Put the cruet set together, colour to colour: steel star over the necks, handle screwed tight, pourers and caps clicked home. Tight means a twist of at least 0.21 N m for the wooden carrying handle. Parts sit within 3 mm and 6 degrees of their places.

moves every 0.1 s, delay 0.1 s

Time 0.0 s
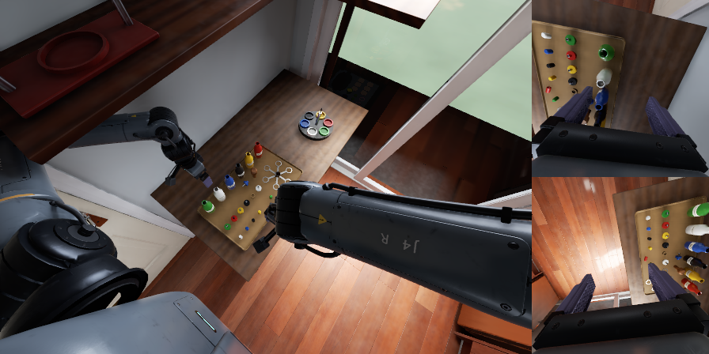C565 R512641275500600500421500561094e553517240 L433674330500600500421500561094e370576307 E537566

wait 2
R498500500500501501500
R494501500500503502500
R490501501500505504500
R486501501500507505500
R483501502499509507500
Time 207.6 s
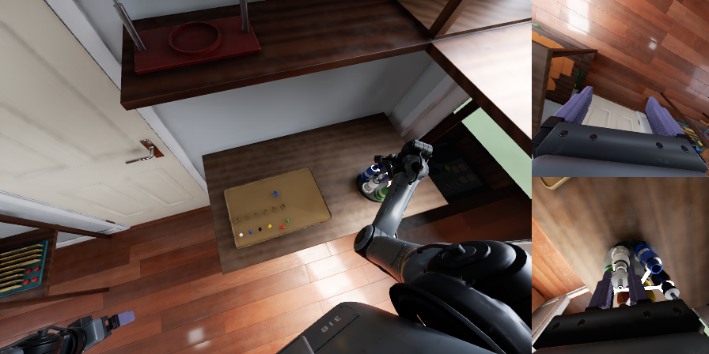C565 R626695336499600500499500600027e576647261 L384674207500600500414500449094e383576140 E469566

R499503500
hold
R500501500
hold
hold
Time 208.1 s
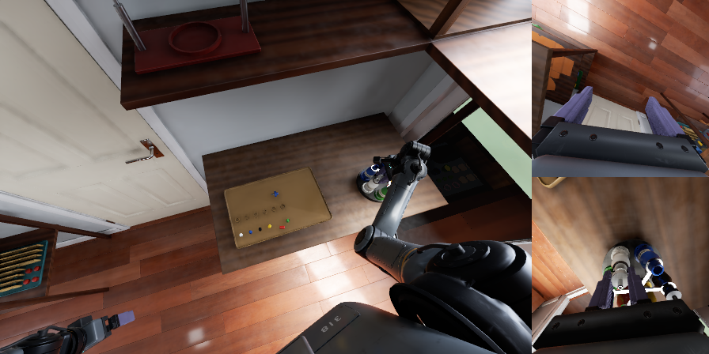C565 R625697336500600500499500600027e576647260 L384674207500600500414500449094e383576140 E469566

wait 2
R500502501
R499504501
R499505501
R500506500
R501506500
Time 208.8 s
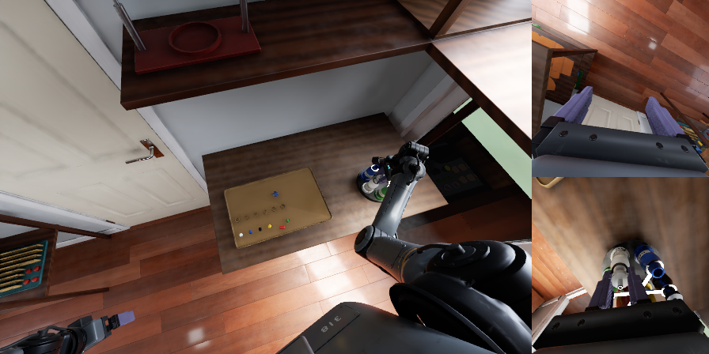C565 R625699336500600500499500600027e576647260 L384674207500600500414500449094e383576140 E469566

R500507499
R500500499
hold
hold
hold
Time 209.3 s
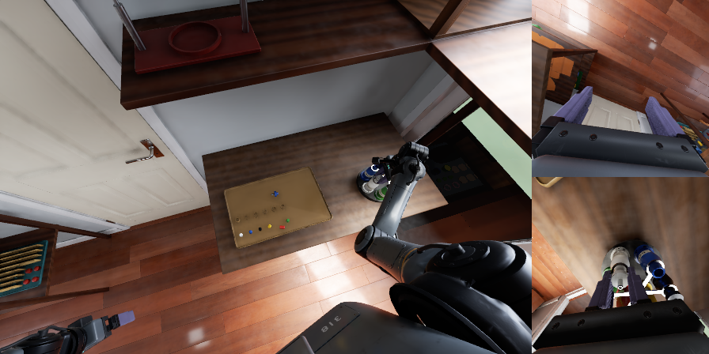C565 R625699336500600500499500600027e577647260 L384674207500600500414500449094e383576140 E469566

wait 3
R500499500
R500497500
R501497500
hold
R501501499
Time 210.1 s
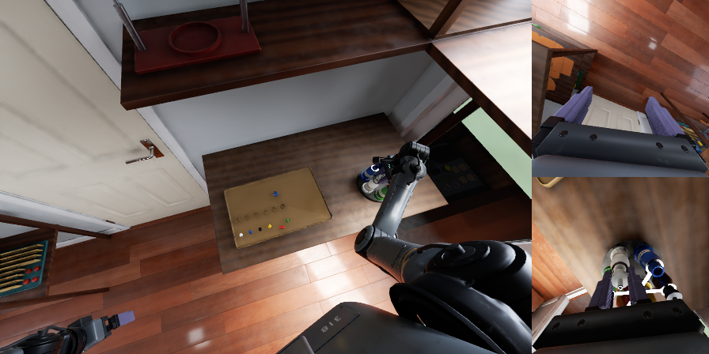C565 R626698336500600500499500600027e577647260 L384674207500600500414500449094e383576140 E469566

R500504499
R500506500
R500506500
R500505500
R500504500
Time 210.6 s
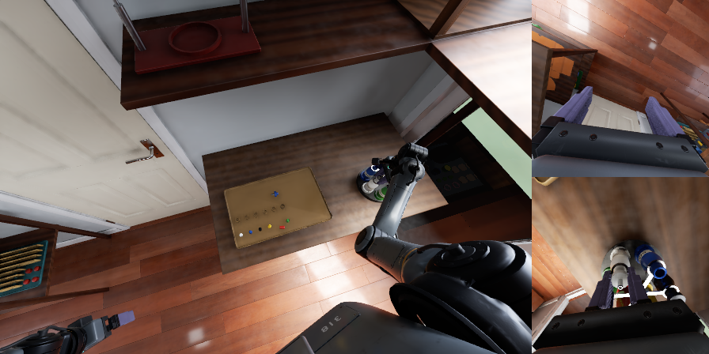C565 R626700336500600500499500600027e577647260 L384674207500600500414500449094e383576140 E469566

R500502500
hold
hold
R499505498
R498510496
R496514495500500500500
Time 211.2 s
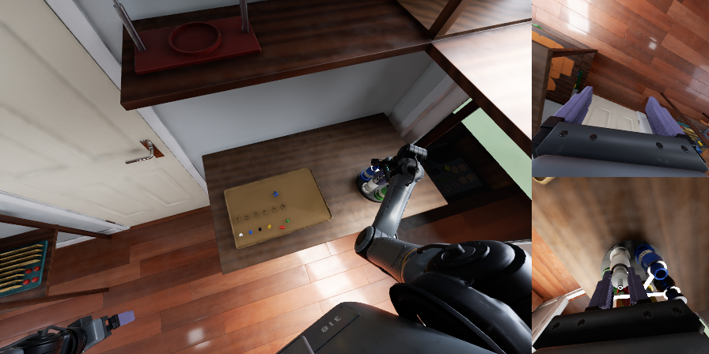C565 R626701336500600500499500600027e577647260 L384674208500600500414500449094e382576140 E469566

R495518493
R495518493
R495518493
R496514495
R497509496
